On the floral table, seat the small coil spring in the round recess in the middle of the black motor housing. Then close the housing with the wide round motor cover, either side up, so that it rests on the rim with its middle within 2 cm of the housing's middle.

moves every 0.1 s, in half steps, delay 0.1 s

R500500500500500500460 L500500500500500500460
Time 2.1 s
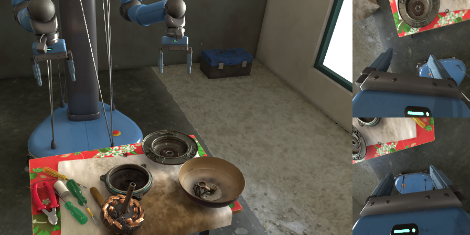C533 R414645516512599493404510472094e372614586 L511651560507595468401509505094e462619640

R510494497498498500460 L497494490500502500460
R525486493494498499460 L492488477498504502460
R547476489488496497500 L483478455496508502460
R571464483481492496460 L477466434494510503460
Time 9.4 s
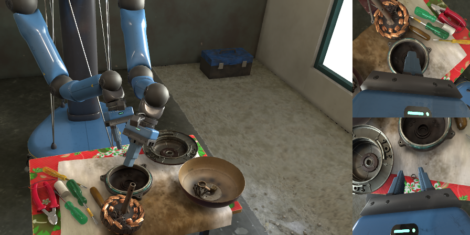C533 R473696502530582451414500449038e400683577 L478686466468582452417500556000e479662568

R500502500500500500497
R500506500
R500510498
R500510498
R500510500
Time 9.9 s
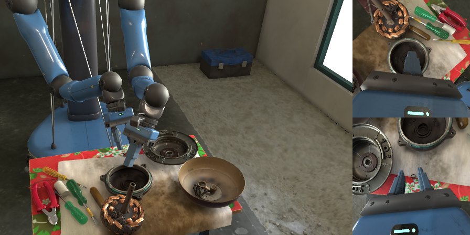C533 R473698502530582451414500449035e400683577 L478686466468582452417500556000e479662568

R500510500
R500510498
R500510498498500500500
R500510498
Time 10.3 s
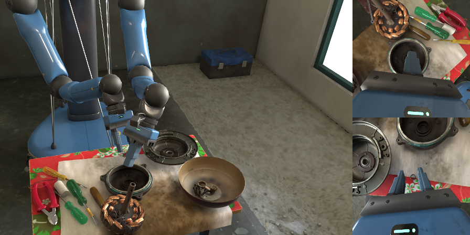C533 R473700502530582451414500449035e399684577 L478686466468582452417500556000e479662568

R500510500
R500510500
R500510500
R500510500
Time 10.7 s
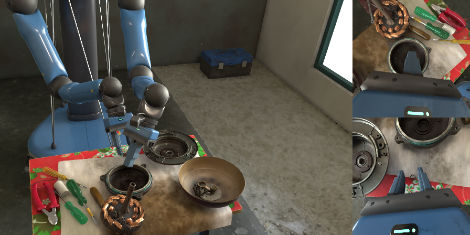C533 R473702501530582450414500449035e399685578 L478686466468582452417500556000e479662568

R500510500
R498510502
R498510502
R500508500
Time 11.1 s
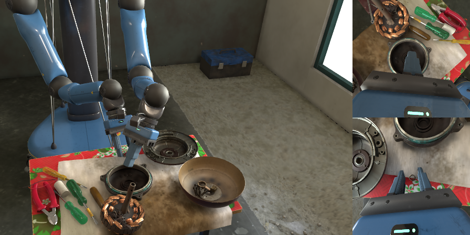C533 R473705501530582450414500449035e398685578 L478686466468582452417500556000e479662568

R500508500
R500510500
R500500500
hold
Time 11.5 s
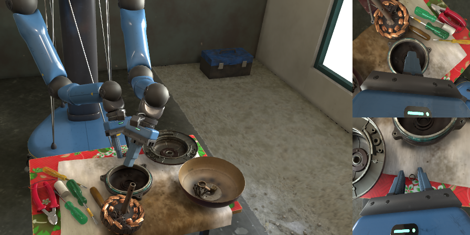C533 R473706501530581450414500449035e398685579 L478686466468582452417500556000e479662568

hold
hold
hold
hold
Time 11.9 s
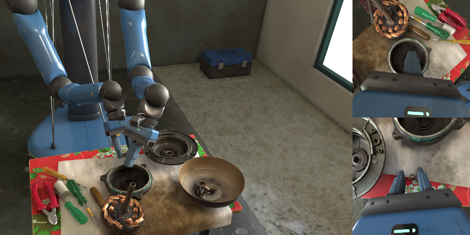C533 R473706501529582450414500449035e398685579 L478686466468582452417500556000e479662568

R500496500
R500494500
hold
hold
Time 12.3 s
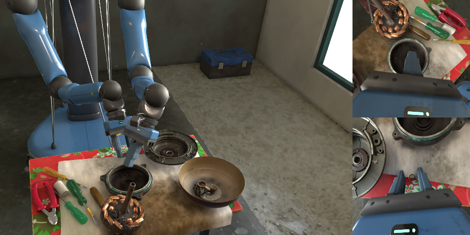C533 R473705501529582450414500449035e398685578 L478686466468582452417500556000e479662568

hold
R500498500500500500465 L500514498
L500532496
L500554496
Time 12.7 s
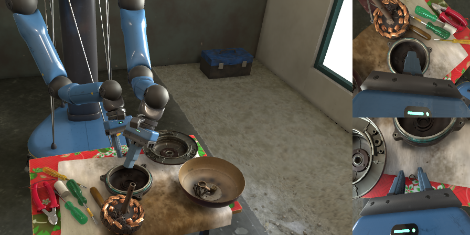C533 R473705501530582450414500449035e398685578 L478689465468582452417500556000e479662568

L500566496
L500562498
L500550500
L500538500
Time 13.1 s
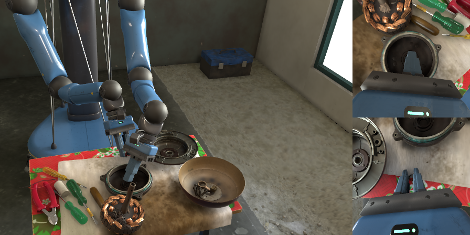C533 R473705501530582450414500449016e398685578 L478702464468582453417500556000e479664569

L500528500
L500524500
R500502500 L500530502
L500532502
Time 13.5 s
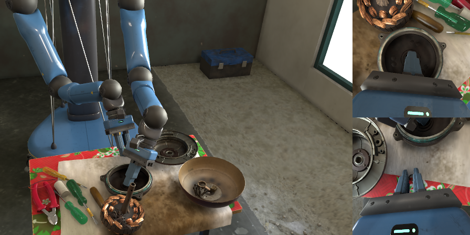C533 R473705502530581450414500449016e398685578 L478705464468581451417501556000e479665570

hold
hold
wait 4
R504504496
hold
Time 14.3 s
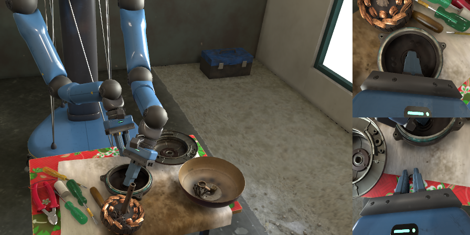C533 R473705502530581450414500449016e398685578 L478705464468581451417501556000e479665570

R502504496
hold
hold
R500492498492500499500
R500482500480500496500
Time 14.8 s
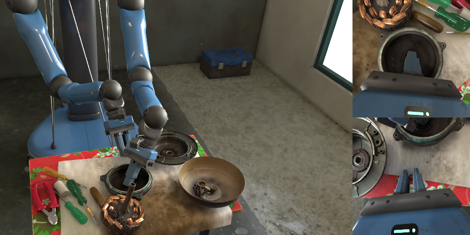C533 R473705501530581449414499449016e398685578 L478705464468581451417501556000e479665570

R500480504474500497500 L500532502504500500500
R499484508473500495500
R500486516473500495500
R496490522476500496500
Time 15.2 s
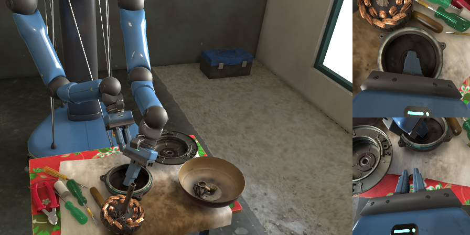C533 R473700503533568434414493450016e394689584 L478705464468581451417501556000e479665570

R496492524486500497500
R496496524
R496498524500500500500
R496498522
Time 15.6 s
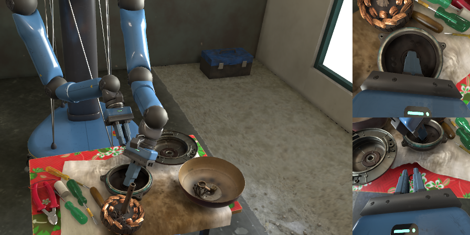C533 R472698509534561428414489450016e390693590 L478705464468581451417501556000e479665570

R497500510
R500504500
hold
hold
hold
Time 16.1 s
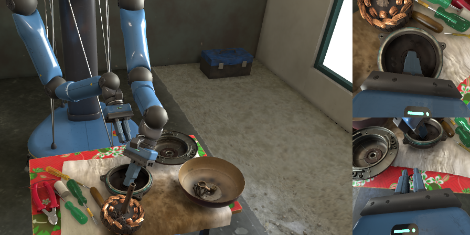C533 R471697512534561428414489450016e389694592 L478705464468581451417501556000e479665570

hold
R501486494504500502500 L500514502
R503470490506502501500 L500492500
R506464475508502501500 L500452500
R506464463510502501500 L502410502
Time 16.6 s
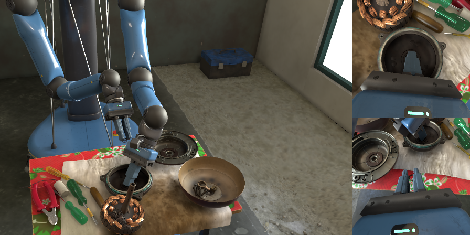C533 R472693510533563430414490451016e391692590 L478704464468582453417500556000e479665570

R507476453512502503500 L520404518
R511492447514502503500 L540422536
R512500442514502503500 L560456554498502502500
R510504443514502503500 L573484565495504507500
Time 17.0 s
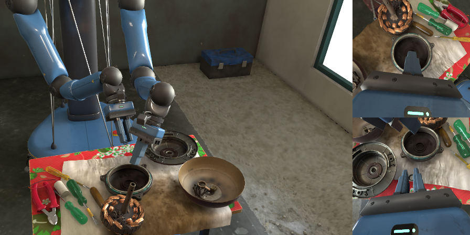C533 R474689499531570436413494451016e399686581 L484685470468582452417501556000e481664570

R510502443514502503500 L580496572495506507500
R510502443514502501500 L580498572493506507500
R511502445514502501500 L578498573491506509500
R511502445512502503500 L578498573491508509500
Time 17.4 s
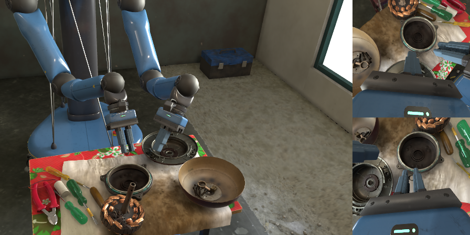C533 R476690485528578444412498452016e405677570 L501684485462577449419500559000e490671579

R510500443510502501500 L577498571491508509500
R510500443508502501500 L575498571491506511500
R510502441 L575496571489506511500
R511506445 L578496573489508509500
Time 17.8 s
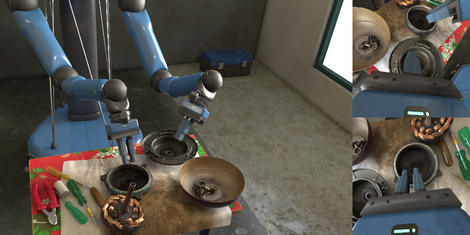C533 R479690472526582450412500453016e409665559 L518683501454570445422498563000e500675590

R508514457 L578496573491508509500
R505518471 L575500571491506509500
R503514486 L569516563493506507500
L558536553494504505500
